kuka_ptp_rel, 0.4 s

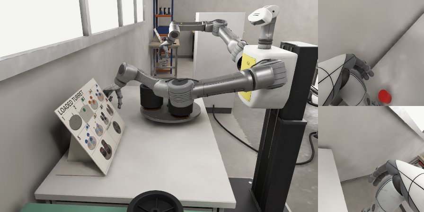R joints 109 100 -108 87 -102 70 -119, 581 -613 235, 0 0 -100, 63 -78 0, 62, tips 12 11 134, 25 90 135, 7 90 135, -11 44 71. L joints 76 26 -64 68 53 -64 44, 836 21 90, 0 0 -100, -96 27 0, 63, tips 12 -12 134, 26 -91 135, 7 -91 135, -11 -44 72. Torso joints 675. Base. Camera 511 1188 568, 5 -92 -38, -100 -6 0

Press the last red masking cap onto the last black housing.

R: PTP_REL {A1 -0.03, A2 -0.24, A3 0.04, A4 -0.08, A5 0.02, A6 0.05, A7 0.15}
R: GRIP(62.6)
L: GRIP(62.4)
